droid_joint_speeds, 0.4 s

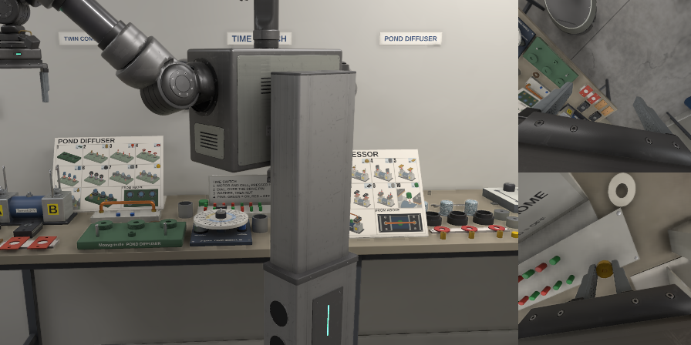R joints 84 55 -121 109 -56 -15 10, 410 -393 54, 0 0 -100, -77 -64 0, 27. L joints -14 136 19 107 -73 42 127, 418 476 480, 0 0 -100, 0 100 0, 110. Torso joints 827. Base. Camera -899 822 587, 74 -63 -23, -64 -77 0

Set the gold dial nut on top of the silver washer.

[0.09, -0.22, 0.03, 0.24, -0.17, -0.05, -0.20, 1.00, 0.00, 0.00, 0.00, 0.00, 0.00, 0.00, 0.00, 0.00, 0.000, 0.000, 0.000, 0.000]
